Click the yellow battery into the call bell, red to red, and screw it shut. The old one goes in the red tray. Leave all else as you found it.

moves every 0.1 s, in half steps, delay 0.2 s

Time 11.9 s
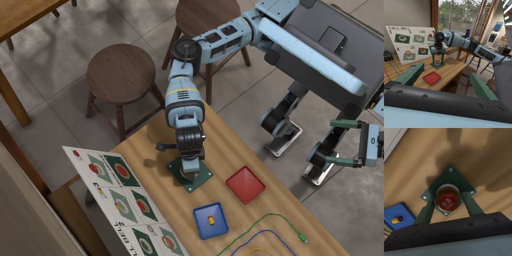C564 R488914412502600500510500599066e486873487 L584857409404519521524510597110e664915372

R499500501500594500500
R500500500500572500481
R500500500500516500500e501490501
R500500500500460500500
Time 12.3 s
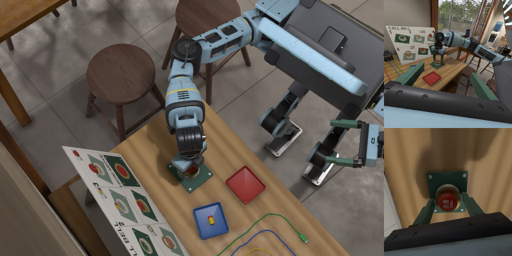C564 R488914412501600500578499563066e486873487 L584857409404519521524510597110e664915372

R500498500500424500500
R500502500500408500500
R500500500500400500500
R500500500500398500500
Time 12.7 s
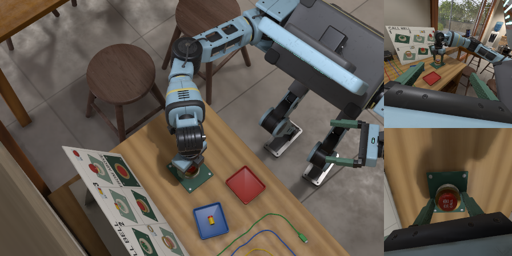C564 R488914412501600500541500591058e486872488 L584857409404519521524510597110e664915372

R500500500500400500500
R500500500500400500500
R500500500500398500500
R500500500500398500500
